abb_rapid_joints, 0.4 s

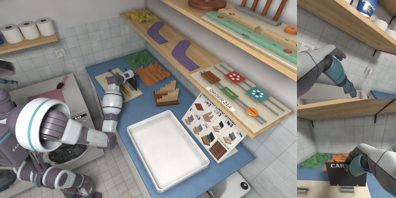R joints 28 13 -6 100 -17 -62 73, 818 -311 171, 64 15 -75, 53 -80 29, 0, tips 25 66 147, 30 85 156, 7 86 155. L joints -22 32 39 126 46 -26 59, 501 545 292, 83 -42 -37, -54 -75 -37, 119, tips 21 14 152, 30 -130 154, 6 -130 154. Torso joints 569. Base. Camera -379 -734 1201, 67 14 -72, 20 -98 0
T_ROB_R: MoveAbsJ [27.6,13.3,-5.9,100.0,-16.6,-62.5,72.5], vmax, fine, tool0;
T_ROB_R: g_MoveTo 0.0;
T_ROB_R: Set_thumb [24.9,65.9,146.8];
T_ROB_R: Set_index [30.2,84.8,156.0];
T_ROB_R: Set_middle [6.6,85.7,155.0];
T_ROB_L: MoveAbsJ [-21.9,32.1,38.8,126.4,45.6,-26.4,58.7], vmax, fine, tool0;
T_ROB_L: g_MoveTo 119.0;
T_ROB_L: Set_thumb [21.4,13.5,151.9];
T_ROB_L: Set_index [29.9,-129.6,153.6];
T_ROB_L: Set_middle [5.8,-130.1,154.5];
Set_torso [568.6];
Set_base [0.0,0.0,0.0];

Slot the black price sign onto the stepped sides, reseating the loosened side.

T_ROB_R: MoveAbsJ [28.8,14.4,-5.4,101.1,-15.3,-65.3,72.1], vmax, fine, tool0;
T_ROB_R: Set_thumb [24.7,75.4,142.3];
T_ROB_R: Set_index [30.1,73.7,153.6];
T_ROB_R: Set_middle [6.7,81.2,153.6];
T_ROB_L: MoveAbsJ [-21.9,32.1,38.7,126.4,45.6,-26.4,58.7], vmax, fine, tool0;
T_ROB_L: Set_thumb [21.3,13.5,151.9];
T_ROB_L: Set_index [29.9,-129.5,153.6];
